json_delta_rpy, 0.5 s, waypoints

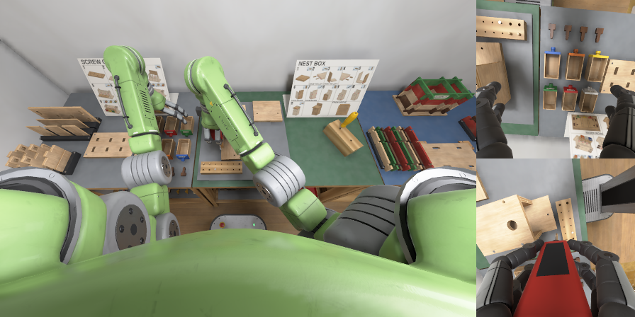R 437 80 267, 2 0 -100, -98 19 -2, 33, tips 20 -25 146, 18 25 145, -18 27 146, -18 -23 145. L 520 311 243, 0 -1 -100, -6 100 -1, 126, tips 18 89 137, 18 -89 137, -18 -89 137, -18 89 136. Base. Head 0 65. Camera 94 2 784, 42 0 -91, 0 -100 0

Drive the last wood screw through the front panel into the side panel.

{"right": {"position": {"x": -57.8, "y": 34.6, "z": -62.3}, "rotation": {"roll": 0.0, "pitch": 0.5, "yaw": 0.1}, "grip": 0.15, "thumb": {"thumb_x": -1.3, "thumb_y": 40.0, "thumb_z": -22.9}, "index": {"index_x": 0.0, "index_y": -51.4, "index_z": -33.0}, "middle": {"middle_x": 0.0, "middle_y": -53.8, "middle_z": -34.9}, "ring": {"ring_x": 0.0, "ring_y": 49.4, "ring_z": -33.0}}, "left": {"position": {"x": 0.1, "y": -0.2, "z": 0.5}, "rotation": {"roll": 0.1, "pitch": -0.1, "yaw": 0.0}, "thumb": {"thumb_x": 0.0, "thumb_y": -0.1, "thumb_z": 0.0}, "index": {"index_x": 0.0, "index_y": -0.8, "index_z": -0.9}, "middle": {"middle_x": 0.0, "middle_y": -0.7, "middle_z": -0.6}, "ring": {"ring_x": 0.0, "ring_y": 0.6, "ring_z": 0.2}}, "base": {"forward": 0.3, "left": 0.6, "turn_left": 0.0}, "head": {"pan": 0.4, "tilt": -0.2}}
